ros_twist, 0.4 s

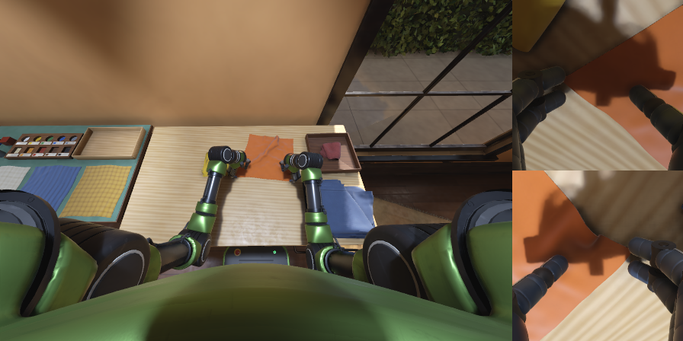R 497 -168 826, 0 0 -100, -79 -62 0, 53, tips 0 -36 146, 12 35 147, -12 35 147. L 516 84 826, 0 0 -100, 61 -80 1, 57, tips 0 37 145, 12 -36 147, -12 -36 147. Base. Head 0 62. Camera 97 0 1625, 47 0 -88, 0 -100 0

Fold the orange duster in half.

right_twist: {linear: {x: -0.006, y: 0.000, z: -0.022}, angular: {x: 0.00, y: 0.00, z: 0.02}}
right_gripper: {position: 0.052}
right_thumb: {thumb_x: 0.000, thumb_y: -0.009, thumb_z: 0.003}
right_index: {index_x: 0.000, index_y: 0.004, index_z: 0.000}
right_middle: {middle_x: 0.000, middle_y: 0.007, middle_z: 0.003}
left_twist: {linear: {x: -0.001, y: 0.000, z: -0.021}, angular: {x: 0.00, y: 0.00, z: 0.02}}
left_gripper: {position: 0.057}
left_thumb: {thumb_x: 0.000, thumb_y: 0.000, thumb_z: 0.000}
left_index: {index_x: 0.000, index_y: 0.000, index_z: 0.000}
left_middle: {middle_x: 0.000, middle_y: 0.000, middle_z: 0.000}
cmd_vel: {linear: {x: 0.000, y: 0.000}, angular: {z: 0.000}}
head: {pan: 0.00, tilt: 0.00}
